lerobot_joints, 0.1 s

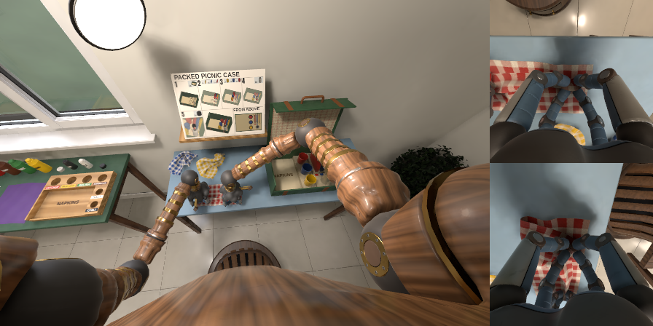R joints 13 68 -131 93 60 -54 -35, 474 22 16, 0 0 -100, -69 72 0, 17, tips 0 -19 174, 17 0 174, 0 17 173, -17 0 173. L joints -91 -20 66 100 18 -92 -20, 500 210 16, 0 0 -100, -69 72 0, 17, tips 0 20 175, 17 0 174, 0 -17 174, -17 0 174. Torso joints 554. Base. Camera 105 -8 1005, 53 -7 -84, -13 -99 0
{"right_j1.pos": 13.1, "right_j2.pos": 68.2, "right_j3.pos": -131.1, "right_j4.pos": 93.2, "right_j5.pos": 59.7, "right_j6.pos": -53.7, "right_j7.pos": -35.5, "right_grip.pos": 9, "right_thumb_x.pos": 0.0, "right_thumb_y.pos": -19.1, "right_thumb_z.pos": 174.5, "right_index_x.pos": 16.8, "right_index_y.pos": -0.3, "right_index_z.pos": 173.5, "right_middle_x.pos": 0.3, "right_middle_y.pos": 17.5, "right_middle_z.pos": 173.3, "right_ring_x.pos": -16.6, "right_ring_y.pos": -0.3, "right_ring_z.pos": 173.3, "left_j1.pos": -90.8, "left_j2.pos": -20.3, "left_j3.pos": 66.4, "left_j4.pos": 100.3, "left_j5.pos": 18.3, "left_j6.pos": -91.7, "left_j7.pos": -20.1, "left_grip.pos": 9, "left_thumb_x.pos": 0.0, "left_thumb_y.pos": 19.8, "left_thumb_z.pos": 175.2, "left_index_x.pos": 17.3, "left_index_y.pos": 0.1, "left_index_z.pos": 174.2, "left_middle_x.pos": -0.2, "left_middle_y.pos": -16.8, "left_middle_z.pos": 174.1, "left_ring_x.pos": -17.5, "left_ring_y.pos": -0.1, "left_ring_z.pos": 173.8, "t1.pos": 554.4, "forward.pos": 0.0, "left.pos": 0.0, "turn_left.pos": 0.0}

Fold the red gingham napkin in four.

{"right_j1.pos": 13.1, "right_j2.pos": 68.1, "right_j3.pos": -131.2, "right_j4.pos": 93.2, "right_j5.pos": 59.7, "right_j6.pos": -53.7, "right_j7.pos": -35.5, "right_grip.pos": 0, "right_thumb_x.pos": 0.0, "right_thumb_y.pos": -13.0, "right_thumb_z.pos": 171.5, "right_index_x.pos": 8.4, "right_index_y.pos": -0.1, "right_index_z.pos": 169.3, "right_middle_x.pos": 0.2, "right_middle_y.pos": 8.4, "right_middle_z.pos": 169.4, "right_ring_x.pos": -7.8, "right_ring_y.pos": -0.3, "right_ring_z.pos": 169.4, "left_j1.pos": -90.8, "left_j2.pos": -20.3, "left_j3.pos": 66.3, "left_j4.pos": 100.2, "left_j5.pos": 18.3, "left_j6.pos": -91.6, "left_j7.pos": -20.0, "left_grip.pos": 4, "left_thumb_x.pos": 0.0, "left_thumb_y.pos": 16.2, "left_thumb_z.pos": 173.8, "left_index_x.pos": 11.8, "left_index_y.pos": 0.1, "left_index_z.pos": 171.4, "left_middle_x.pos": -0.2, "left_middle_y.pos": -11.2, "left_middle_z.pos": 171.3, "left_ring_x.pos": -12.0, "left_ring_y.pos": -0.1, "left_ring_z.pos": 171.5, "t1.pos": 554.5, "forward.pos": -0.1, "left.pos": 0.1, "turn_left.pos": 0.0}
